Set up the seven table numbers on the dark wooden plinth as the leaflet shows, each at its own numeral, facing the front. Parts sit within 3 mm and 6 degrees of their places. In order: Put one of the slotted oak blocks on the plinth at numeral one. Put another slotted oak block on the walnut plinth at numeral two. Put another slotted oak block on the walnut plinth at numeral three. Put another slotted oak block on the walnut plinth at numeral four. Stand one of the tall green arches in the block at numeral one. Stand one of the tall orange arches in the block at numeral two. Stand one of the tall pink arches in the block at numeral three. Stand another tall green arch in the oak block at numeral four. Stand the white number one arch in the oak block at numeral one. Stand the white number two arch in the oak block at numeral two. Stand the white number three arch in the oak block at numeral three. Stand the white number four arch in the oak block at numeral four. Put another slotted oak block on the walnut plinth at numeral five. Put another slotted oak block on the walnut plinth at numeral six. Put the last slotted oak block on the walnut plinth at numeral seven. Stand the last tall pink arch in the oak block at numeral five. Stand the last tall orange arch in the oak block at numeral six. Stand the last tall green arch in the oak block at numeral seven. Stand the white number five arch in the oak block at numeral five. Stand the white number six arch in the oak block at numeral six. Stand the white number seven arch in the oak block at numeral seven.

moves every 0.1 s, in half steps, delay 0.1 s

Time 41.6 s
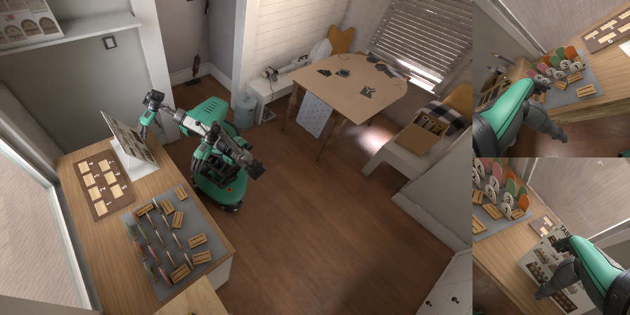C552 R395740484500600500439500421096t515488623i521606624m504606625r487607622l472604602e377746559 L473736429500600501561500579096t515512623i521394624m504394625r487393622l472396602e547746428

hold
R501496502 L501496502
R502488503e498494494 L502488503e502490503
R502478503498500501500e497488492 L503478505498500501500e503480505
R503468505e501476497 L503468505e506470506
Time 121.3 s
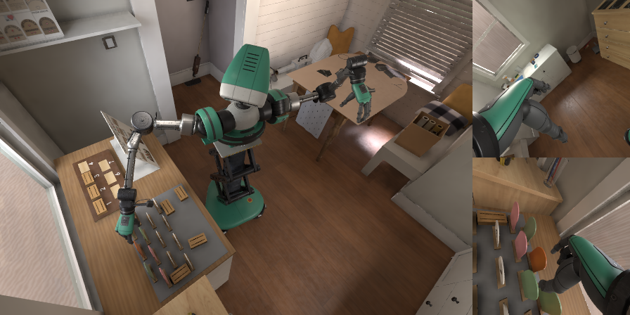C552 R402766342501600500489500401044t515506624i515587625m506544574r490540566l479540559e408685443 L651663457499600500454500589096t515512623i521394624m504394625r487393622l472396602e646685525

hold
hold
hold
R514502492500494500500
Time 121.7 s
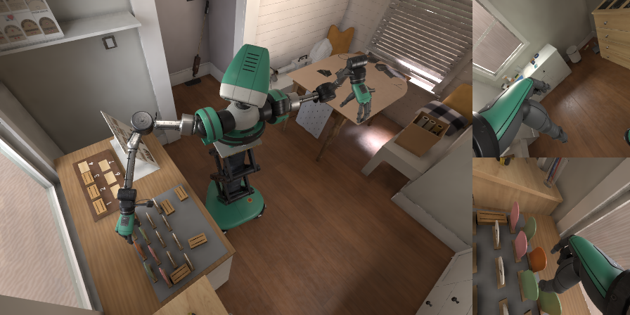C552 R402766342501600500489500401044t515506624i515587625m506544574r490540566l479540559e408685443 L651663457499600500454500589096t515512623i521394624m504394625r487393622l472396602e646685525

R533504483500486500500
R554508471500480500500
R569512463500474500500
R578514458500468500500
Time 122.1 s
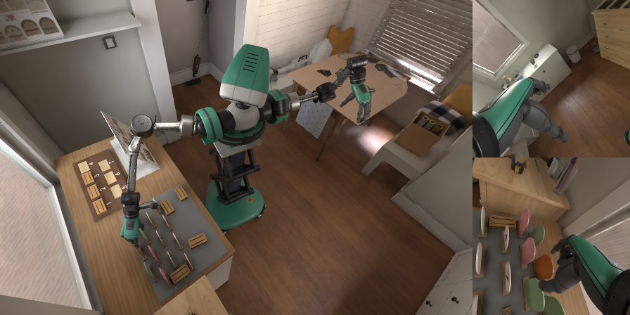C552 R409767338501600500498500400044t515506624i515587625m506544574r490540566l479540559e408687440 L651663457499600500454500589096t515512623i521394624m504394625r487393622l472396602e646685525

R583514455500466500500
R587516454498466499500
R587516454498466499500
R587518454500466500500
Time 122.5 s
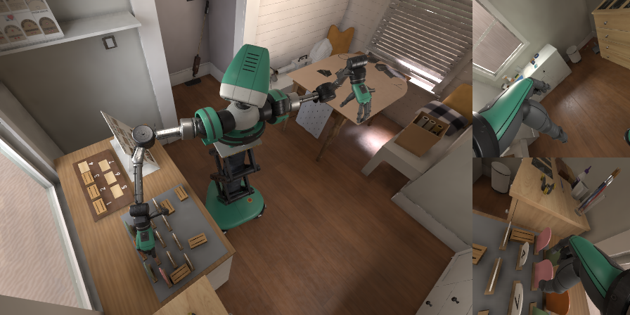C552 R429771327501600500526500403044t515506624i515587625m506544574r490540566l479540559e410694430 L651663457499600500454500589096t515512623i521394624m504394625r487393622l472396602e646685525

R587522454500466500500
R585524454498466499500
R584528457498466499500
R576542461498470501500
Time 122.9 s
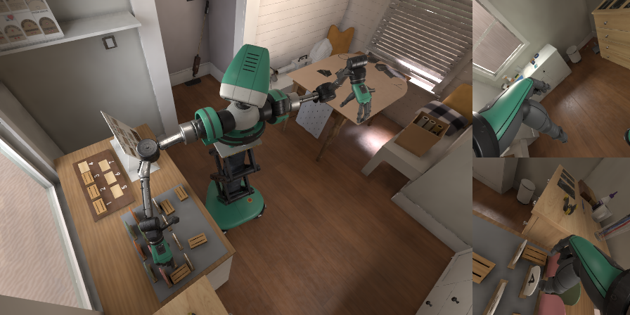C552 R446775318501600500547500412044t515506624i515587625m506544574r490540566l479540559e417702416 L651663457499600500454500589096t515512623i521394624m504394625r487393622l472396602e646685525

R565554466500476500500
R537564482500486500500
R511568495
R498552501
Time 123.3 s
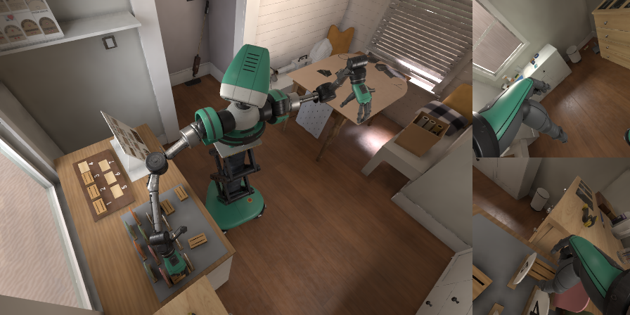C552 R460788311500600500563500422044t515506624i515587625m506544574r490540566l479540559e427711405 L651663457499600500454500589096t515512623i521394624m504394625r487393622l472396602e646685525

R499532502
R499514502
R500504500
hold
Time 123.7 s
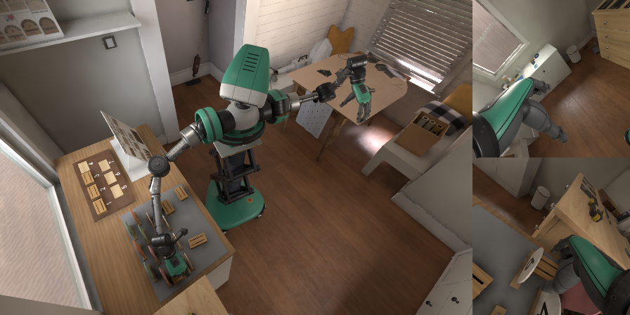C552 R459795311501600500563499422044t515506624i515587625m506544574r490540566l479540559e429715404 L651663457499600500454500589096t515512623i521394624m504394625r487393622l472396602e646685525

R500500500
hold
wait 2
R501514498
R501528496499500502500
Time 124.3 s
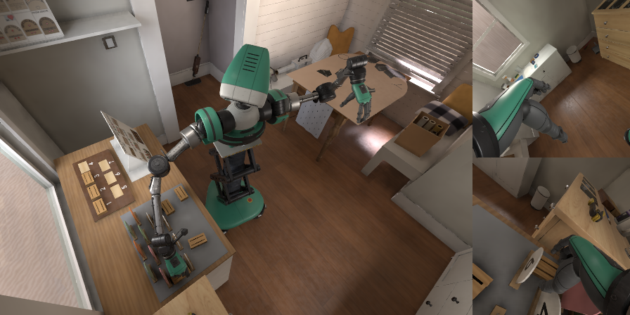C552 R459795311500600500563499422044t515506624i515587625m506544574r490540566l479540559e429715404 L651663457499600500454500589096t515512623i521394624m504394625r487393622l472396602e646685525

R501532496
R501530498
R499522498
R498514501
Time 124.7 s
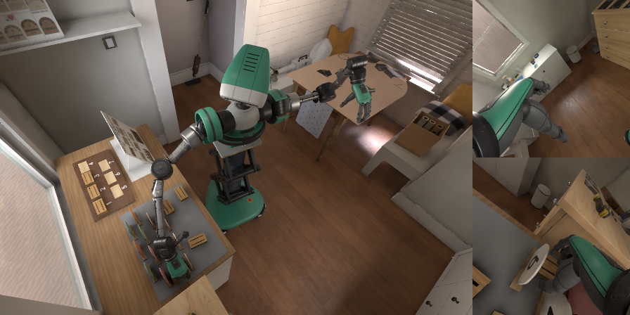C552 R460801310500600499563500422044t515506624i515587625m506544574r490540566l479540559e432718402 L651663457499600500454500589096t515512623i521394624m504394625r487393622l472396602e646685525

hold
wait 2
Rt500506500i500494500
Rt500511500i500489500
Rt500501500i500497500
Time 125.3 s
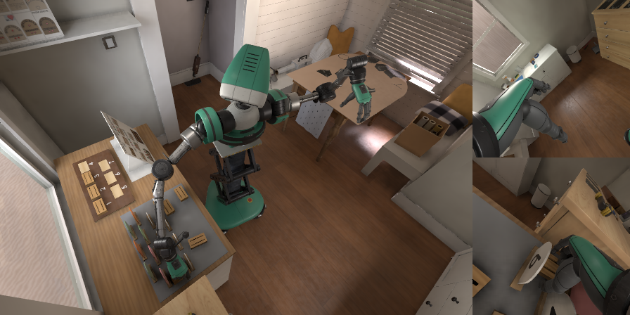C552 R459803310499600499563500422042t515507624i515586625m506544574r490540566l479540559e433719402 L651663457499600500454500589096t515512623i521394624m504394625r487393622l472396602e646685525

Rt500505500i500496500m500500499r500500499
Rt501509499i501492499m500500497r500500497l500500497
Rt501513499i501488499
Rm500500497r500500497l501500497
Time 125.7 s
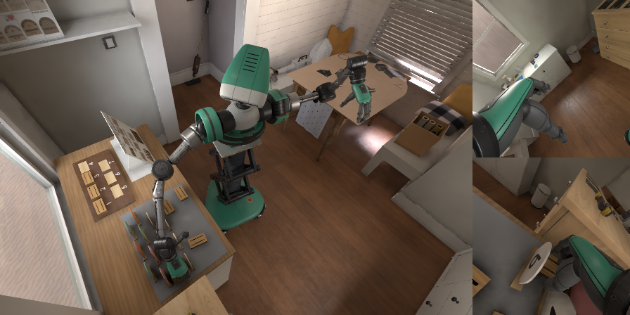C552 R459803310499600499563500422031t515515624i515578625m506544573r490540565l479540559e433719402 L651663457499600500454500589096t515512623i521394624m504394625r487393622l472396602e646685525

Rt501511499i501488499m500500497r500500497l501501498
Rt501512498i501488498m500500497l501501498
Rm500500497r500500497l500500498
Rm500500497r500500497l500500498
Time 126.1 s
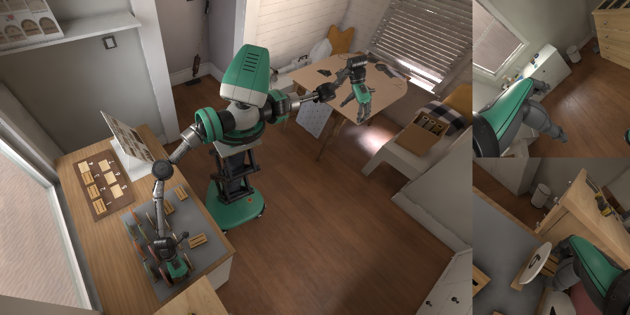C552 R459803310499600499563500422029t515516624i515576626m506544569r490540562l479540555e433719402 L651663457499600500454500589096t515512623i521394624m504394625r487393622l472396602e646685525

hold
Rm500500497r500501497l500501498
R500490500e498486499
R500474500
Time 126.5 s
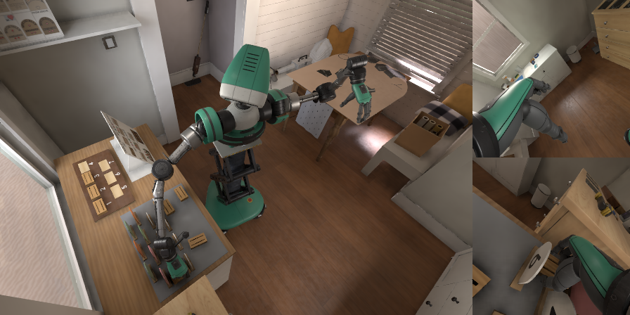C552 R459803310499600499563500422029t515516624i516576625m506544566r490540559l478541553e433719402 L651663457499600500454500589096t515512623i521394624m504394625r487393622l472396602e646685525

R500454500m500501498r500501499l500501499
R500438500
R500422500
R500406500t500512499r500501499
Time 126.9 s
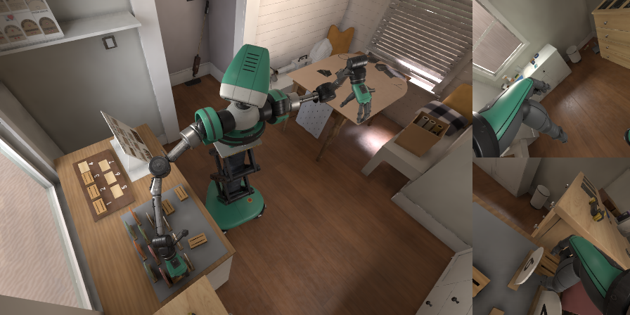C552 R459794310499600499563500422029t515516624i516576625m506545563r490541557l478542551e429714403 L651663457499600500454500589096t515512623i521394624m504394625r487393622l472396602e646685525

R500396500501500502500
R499394498
R496394501500502500500
R487396506500506500500
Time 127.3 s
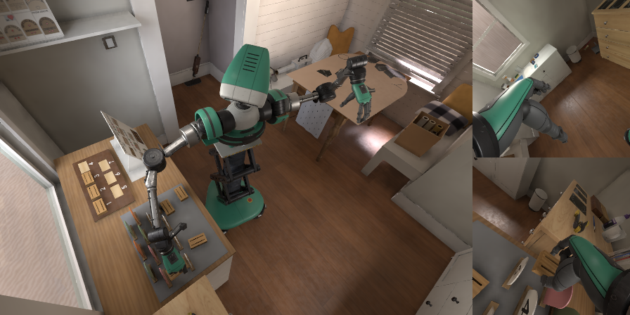C552 R459772310499600499562500422029t515516624i516576625m506545563r490542556l478542551e424707407 L651663457499600500454500589096t515512623i521394624m504394625r487393622l472396602e646685525

R464410514500514500500
R438432525500522500500
R420458534498530501500
R410484537498534499500
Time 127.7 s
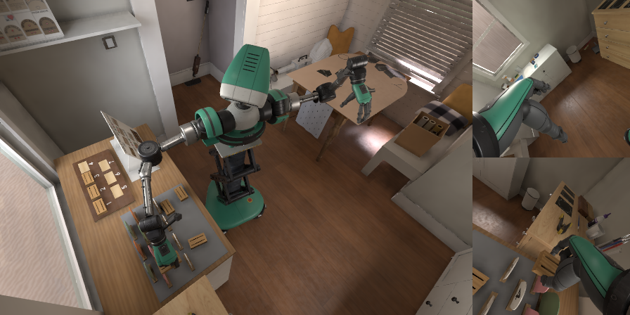C552 R452753313499600498554499416029t515516624i516576625m506545563r490542556l478542551e418701414 L651663457499600500454500589096t515512623i521394624m504394625r487393622l472396602e646685525

R408506537498536499500
R409518539498536501500e472484557
R409526539498534501500
R408532537498534501500
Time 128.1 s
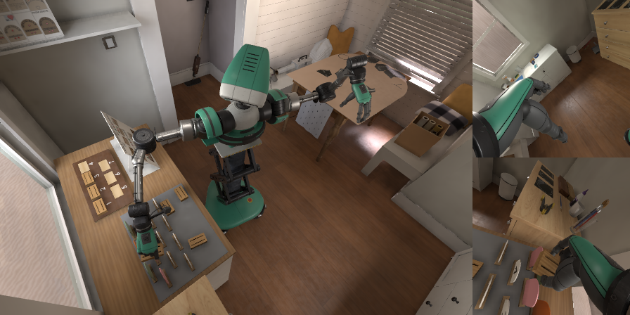C552 R432753322498600497530497405029t515516624i516576625m506545563r490542556l478542551e411696428 L651663457499600500454500589096t515512623i521394624m504394625r487393622l472396602e646685525

R414536535498534501500
R424534533498530501500
R441528526500524500500
R459518517500516500500
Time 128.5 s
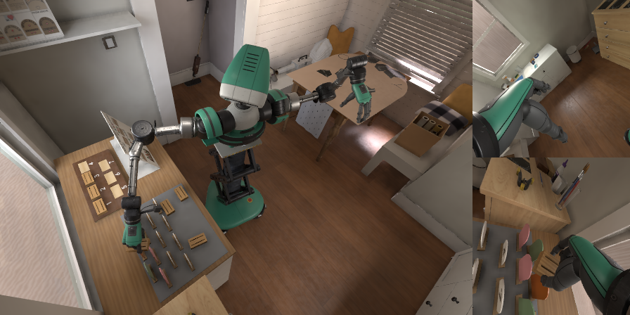C552 R413761329498600495505495400029t515516624i516576625m506545563r490542556l478542551e408693437 L651663457499600500454500589096t515512623i521394624m504394625r487393622l472396602e646685524

R477510508498508501500
R490504503
R498500501
hold
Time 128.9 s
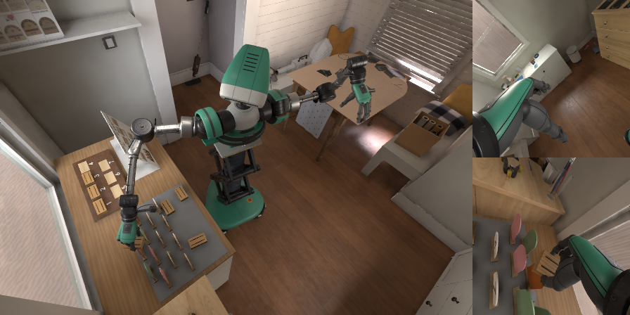C552 R407764332498600495497495400029t515516624i516576625m506545563r490542556l478542551e407692439 L651663457499600500454500589096t515512623i521394624m504394625r487393622l472396602e646685524

hold
hold
hold
R502498499
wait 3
B498499499
B492498497
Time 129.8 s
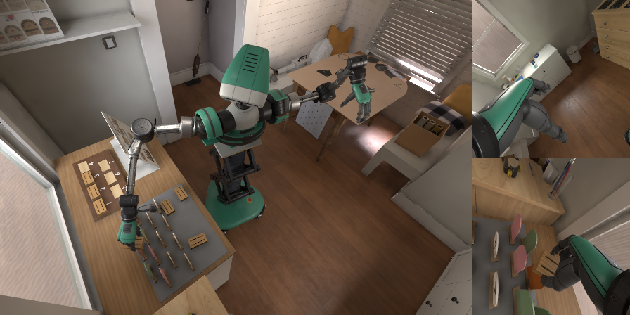C552 R408764332497600495498495400029t515516624i516576625m506545563r490542556l478542551e407692438 L651663457499600500454500589096t515512623i521394624m504394625r487393622l472396602e646685524

B483496495
B473493492
B464490489
B457489486
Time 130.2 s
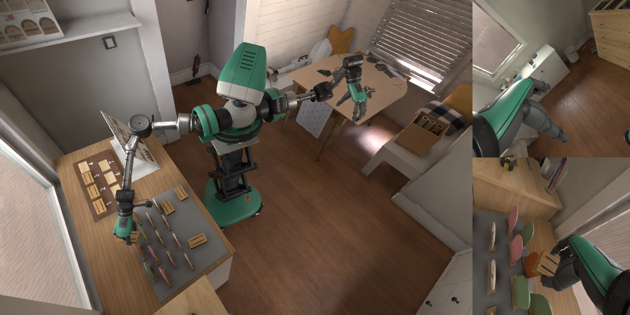C552 R399764340497600495496495400029t515516624i516576625m506545563r490542556l478542551e402692446 L645663460499600500455499590096t515512623i521394624m504394625r487393622l472396602e641685528

B451488484
B446486483
B442485482
B439485481
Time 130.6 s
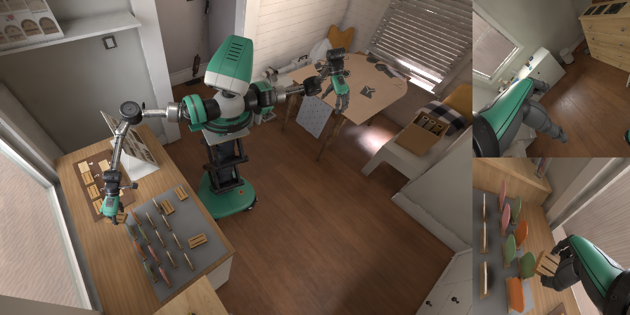C552 R376764364497600495491495401029t515516624i516576625m506545563r490542556l478542551e385692468 L627663472499600500460500592096t515512623i521394624m504394625r487393622l472396602e629685539

B438485480
B439485480
B441485481
B445486483
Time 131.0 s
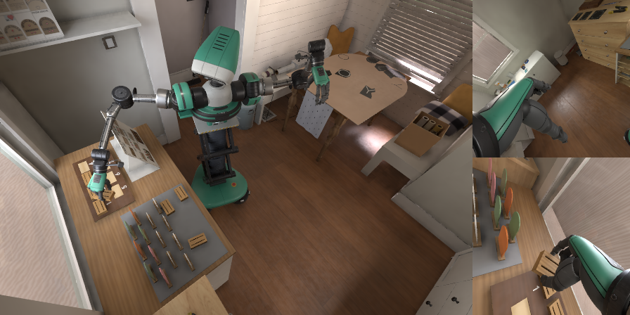C552 R350764395497600495485495401029t515516624i516576625m506545563r490542556l478542551e366692497 L607662488499600500465500594096t515512623i521394624m504394625r487393622l472396602e613685553

B450487484
B457489486
B464491489
B472493491
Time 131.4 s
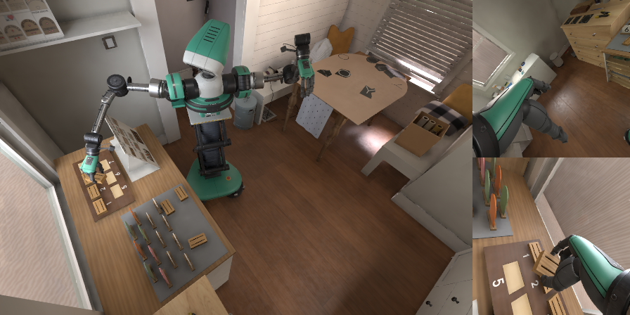C552 R332764419497600495480494402029t515516624i516576625m506545563r490542556l478542551e352692521 L593662500499600500470500595096t515512623i521394624m504394625r487393622l472396602e601685566

B480494493
Rt502512498r500501500 B490497497
hold
hold
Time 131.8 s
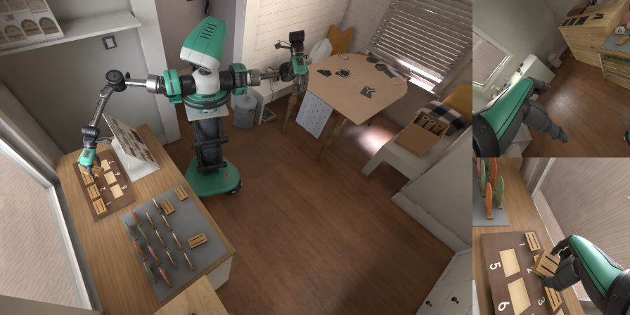C552 R326764428497600495479494402029t515516624i516576625m506545563r490542556l478542551e346692532 L588662505499600500471500596096t515512623i521394624m504394625r487393622l472396602e597685571

hold
hold
R497498504500502500500
hold
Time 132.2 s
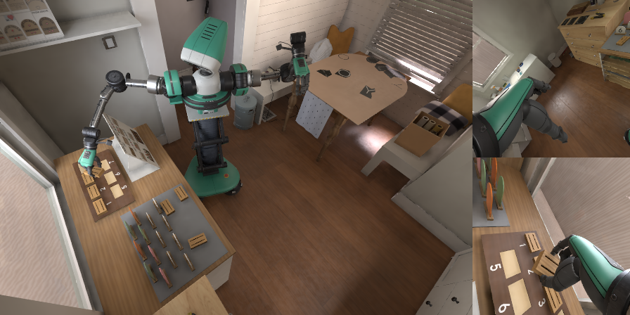C552 R326764427496600495479495402029t516516624i516576625m506545563r490543556l478542551e346692532 L589663503499600500471500596096t515512623i521394624m504394625r487393622l472396602e597685571

hold
hold
hold
Rt500512498
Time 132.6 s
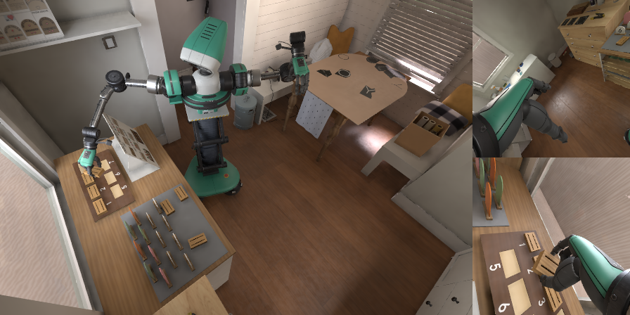C552 R326764427496600496478495403029t516516624i516576625m506545563r490543556l478542551e346692532 L589663503499600500471500596096t515512623i521394624m504394625r487393622l472396602e597685571

B497499506
B490498521
B483497538
B479496548
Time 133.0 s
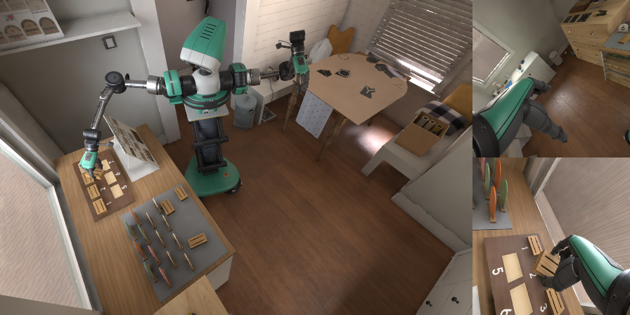C552 R331764422497600496482495402029t516516624i516576625m506545563r490543556l478542551e346692530 L590663510499600501467499594096t515512623i521394624m504394625r487393622l472396602e595685576

B478496548
B482497538
B491498521
hold
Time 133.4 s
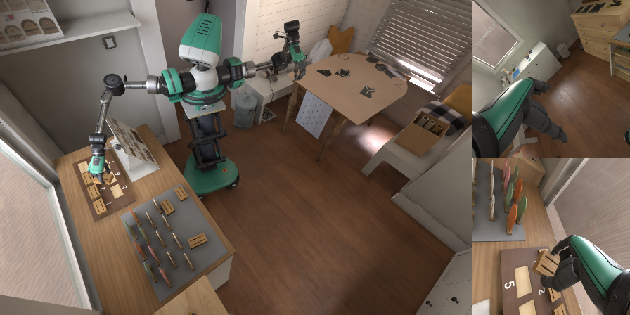C552 R344763415497600495495494400029t516516624i516576625m506545563r490543556l478542551e347692521 L590662536499600499456500590096t515512623i521394624m504394625r487393622l472396602e587685601

hold
hold
hold
hold
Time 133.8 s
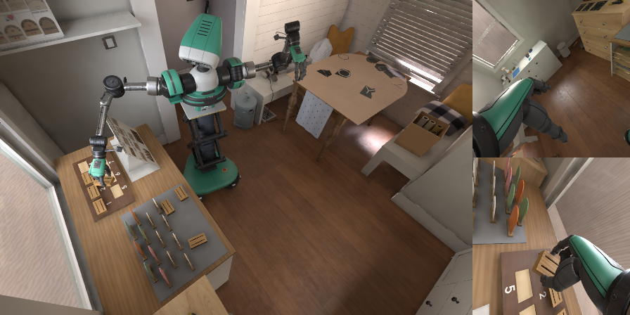C552 R346764413497600495495495400029t516516624i516576625m506545563r490543556l478542551e347692520 L591663533499600500455499589096t515512623i521394624m504394625r487393622l472396602e586685602

hold
hold
hold
Rt499512498
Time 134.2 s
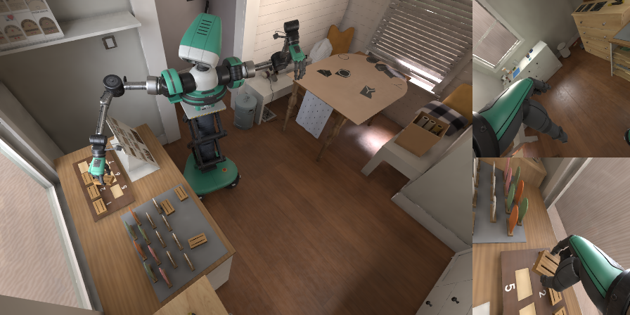C552 R345764414497600495495495400029t516516624i516576625m506545563r490543556l478542551e347692520 L590662535499600500455500589096t515512623i521394624m504394625r487393622l472396602e586685602

hold
R490500509500504500500
R476506517500508500500
R456514527498516501500
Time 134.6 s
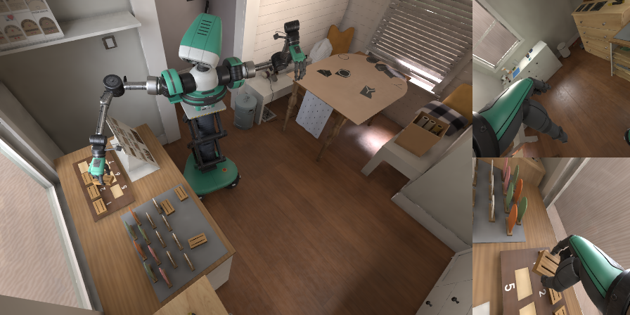C552 R344764414497600495493495400029t514516624i516576625m506545563r490543556l478542551e347692521 L590663535499600500455500589096t515512623i521394624m504394625r487393622l472396602e587685602

R440520538498524501500
R428522546498528501500
R423524549498528501500
R419526552498530501500
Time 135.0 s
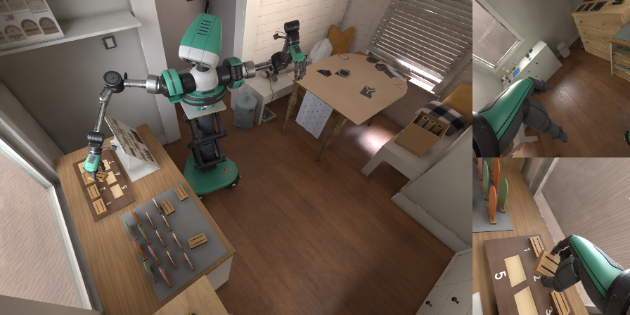C552 R330769423496600494475493403029t514516624i516576625m506545563r490543556l478542551e346689525 L590663534499600500455500589096t515512623i521394624m504394625r487393622l472396602e587685602

R419526552498532501500
R419526550498530501500e499500517
R419526550498530501500t502512499e498506513
R421526550498530501500e498504509
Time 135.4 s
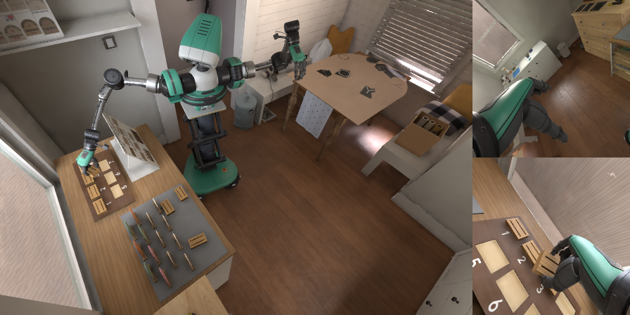C552 R315774433495600494457492410029t514516624i516576625m506545563r490543556l478542551e346687529 L590663535499600500455500589096t515512623i521394624m504394625r487393622l472396602e587685602

R419528550499532502500e498510507
R419528550499532502500
R421530552498530501500
R423532549498530501500
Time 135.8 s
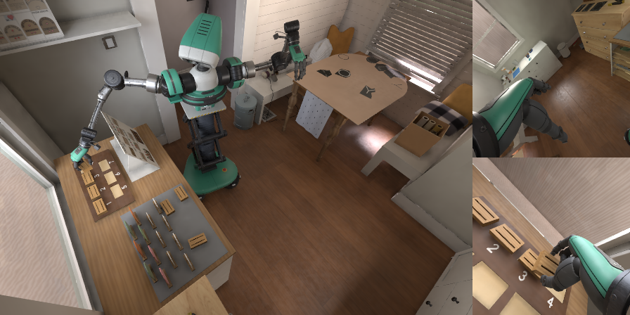C552 R295781446494600493434491425029t515516624i516576625m506545563r490543556l478542551e346689531 L590663535499600500455500589096t515512623i521394624m504394625r487393622l472396602e587685602

R424536547498528501500
R440544536500522500500
R465554523501514502500
R484548509501506502500
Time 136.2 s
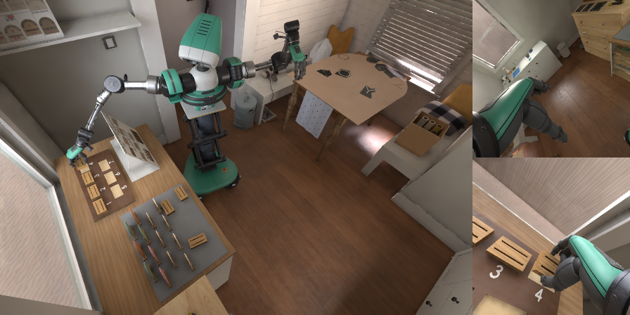C552 R281791455493600494422491438029t515516624i516576625m506545563r490543556l478542551e345694527 L590663535499600500455500589096t515512623i521394624m504394625r487393622l472396602e587685602

R496532501
R499516498
R500506500
hold
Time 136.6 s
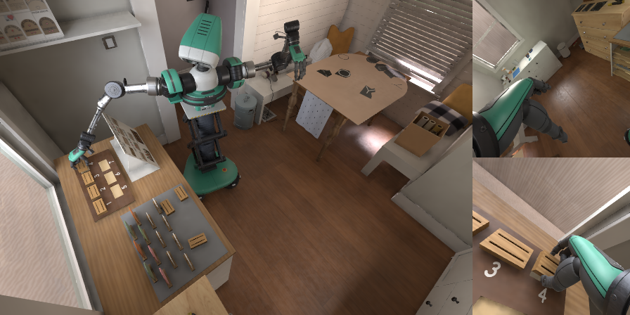C552 R280797455493600494421490439029t515516624i516576625m506545563r490543556l478542551e346698522 L590663534499600500455500589096t515512623i521394624m504394625r487393622l472396602e587685602

R500500500
hold
hold
hold
hold
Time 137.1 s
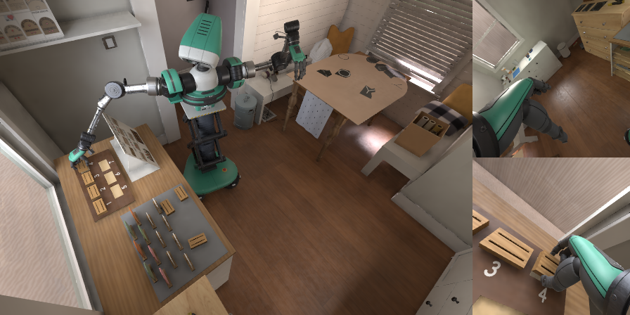C552 R279798456492600494421490439029t515516624i516576625m506545563r490543556l478542551e346699521 L590663534499600500455500589096t515512623i521394624m504394625r487393622l472396602e587685602

R502504499502500501500
R504510499507500504500
R503510497509500504500
R503510497507500502500
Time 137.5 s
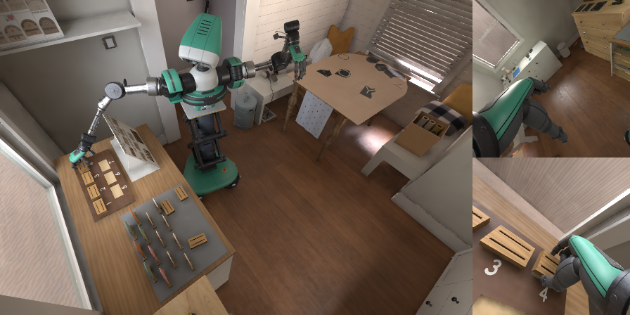C552 R280799455491600497421491439029t515516624i516576625m506545563r490543556l478542551e346699521 L590663535499600500455500589096t515512623i521394624m504394625r487393622l472396602e587685602

R502510499
R501506502501500502500
R497502505
R498502507
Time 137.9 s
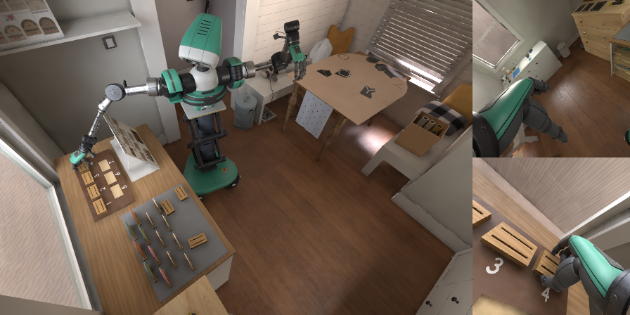C552 R280801455490599499421492439029t515516624i516576625m506545563r490543556l478542551e347700519 L590663534499600500455500589096t515512623i521394624m504394625r487393622l472396602e587685602

R502502506
R504502505501500498500e500498506
R503504503505500494500e502498487
R498506501506500492500
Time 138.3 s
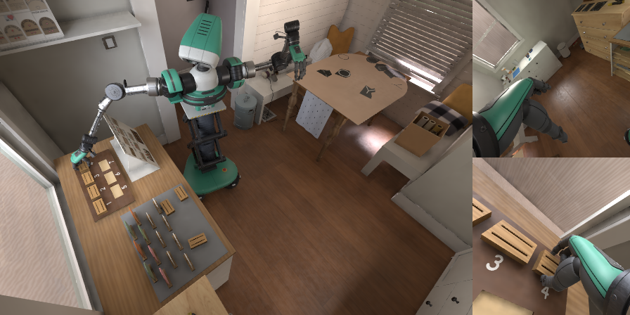C552 R280801457491600500421493439029t515517624i515577625m506545563r490543556l478542551e347700520 L590663535499600500455500589096t515512623i521394624m504394625r487393622l472396602e587685602

R497508497508500491500
R498506494506500492500e506512484
hold
hold
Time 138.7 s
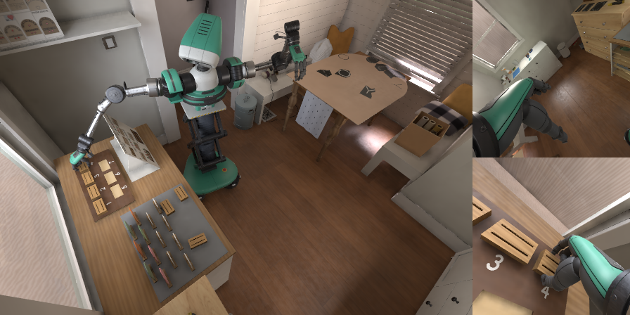C552 R280802456496600504421500439029t515517624i515577625m506545563r490543556l478542551e348701516 L590663534499600500455500589096t515512623i521394624m504394625r487393622l472396602e587685602

hold
hold
R500500500
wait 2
Rt500511498
Rt500507499i501492499
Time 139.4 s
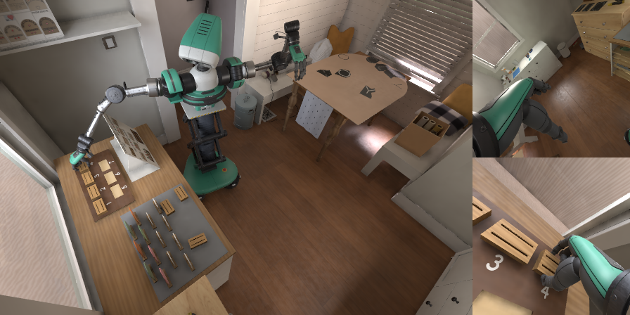C552 R280802456496600504421500439030t515516625i515578625m506545563r490543556l478542551e348701515 L590663535499600500455500589096t515512623i521394624m504394625r487393622l472396602e587685602

Rt500502500i500498500
Rt500499500i500501500
Rt500499500i500502500
Rt500498500i500502500
Rt500498500i500502500
Rt500493500i500506500m500499503r500499502l500499501
Rt500492500i500507500m500500506r500498504l501498505
Rm500500506r500499503l500499503
Rm500500506r500499506l501498504
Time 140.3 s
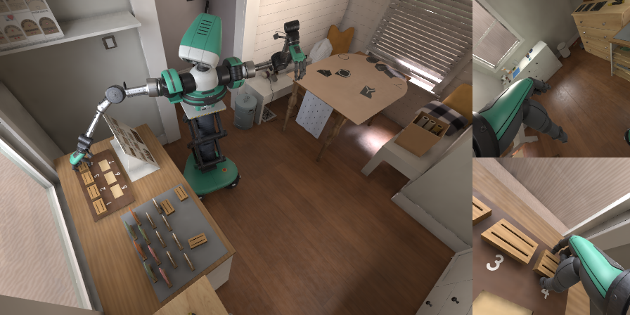C552 R280802456497600505421500439040t515510625i515584625m506544566r490542558l478541553e348701515 L590663534499600500455500589096t515512623i521394624m504394625r487393622l472396602e587685602

Rm500499505r500499505l501498503
Rm500499504
Rm500500503l500500502
Rr500500502
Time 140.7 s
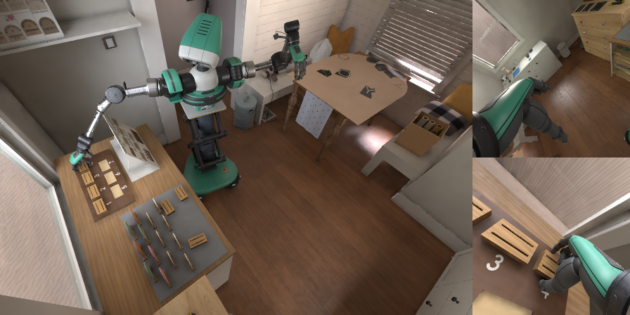C552 R280802456497600504421500439044t515506625i515587625m506544572r490540564l479539557e348701515 L590663534499600500455500589096t515512623i521394624m504394625r487393622l472396602e587685602

Rm500500501l500500501
Rl500500501
hold
R500496500
R500482500
R503468497
